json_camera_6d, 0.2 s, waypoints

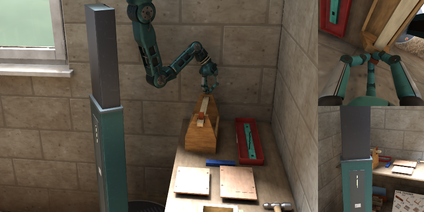R 268 -84 2035, 5 93 37, -97 -4 23, 7, tips 0 -9 149, 11 6 151, -12 7 151. Base. Camera 921, -1 -92 -38
{"arm": {"position": [0.268, -0.084, 2.035], "rotation": [-0.223, 0.376, -0.899, -0.973, -0.037, 0.226], "gripper": 0.007, "thumb": [0.000, -0.009, 0.149], "index": [0.011, 0.006, 0.151], "middle": [-0.012, 0.007, 0.151]}, "base": [0.000, 0.000, 0.000]}

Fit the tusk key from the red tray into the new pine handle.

{"arm": {"position": [0.268, -0.088, 2.033], "rotation": [-0.223, 0.374, -0.900, -0.974, -0.049, 0.221], "gripper": 0.013, "thumb": [0.000, 0.007, 0.139], "index": [-0.020, -0.004, 0.131], "middle": [0.016, -0.009, 0.131]}, "base": [0.000, 0.000, 0.000]}
